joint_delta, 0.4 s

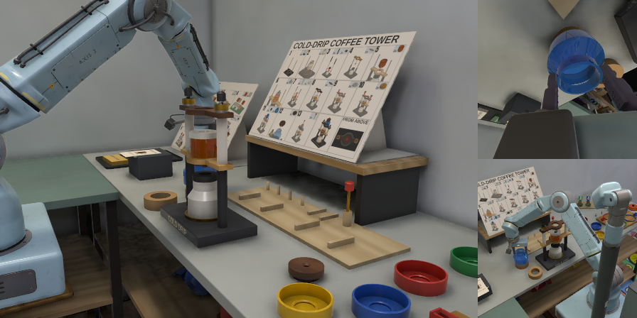R joints 1 46 35 92 -48 61 62, 582 199 906, 0 0 -100, -55 -83 0, 57. Torso joints 501. Camera 115 -840 1146, 48 85 -21, 87 -49 0

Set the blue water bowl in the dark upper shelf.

R540442527454510615398490
